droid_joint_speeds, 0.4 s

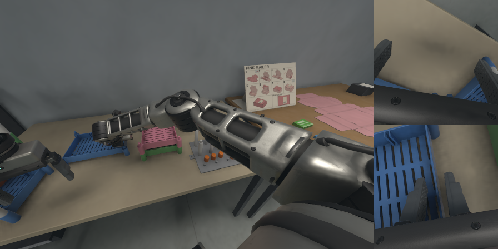R joints 87 -5 -116 51 -122 61 91, 648 -4 52, 64 -17 -75, -26 -97 0, 24. L joints 99 48 -97 104 96 -88 56, 439 200 152, 0 0 -100, 0 100 0, 110. Torso joints 343. Base. Head -30 37. Camera 115 -44 470, 69 -40 -61, -50 -86 0

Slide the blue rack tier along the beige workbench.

[-0.07, -0.03, -0.02, -0.07, -0.03, -0.05, 0.01, 0.78, 0.00, 0.00, 0.00, 0.00, 0.00, 0.00, 0.00, 0.00, 0.000, 0.000, 0.000, 0.000, 0.00, 0.00]
